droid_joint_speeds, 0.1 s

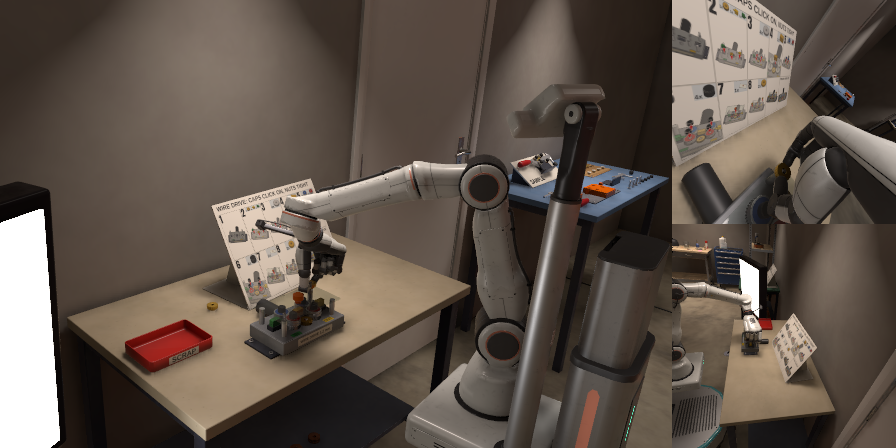R joints -24 8 105 -67 93 84, 558 66 89, 1 -3 -100, 26 -97 3, 9, tips 26 45 154, 25 87 156, 9 63 89, -14 61 79, -31 59 72. Torso joints 355. Base. Camera -326 1218 794, 55 -77 -34, -80 -60 6

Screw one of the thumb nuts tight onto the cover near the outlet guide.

[0.02, 0.36, -0.46, -0.09, 0.83, 0.28, 1.00, 0.000, 0.000, 0.000, 0.000, 0.000, 0.000, 0.000, 0.000, 0.000, 0.000, 0.000, 0.000, 0.000, 0.000, 0.000, 0.001, 0.000, 0.000, 0.00]
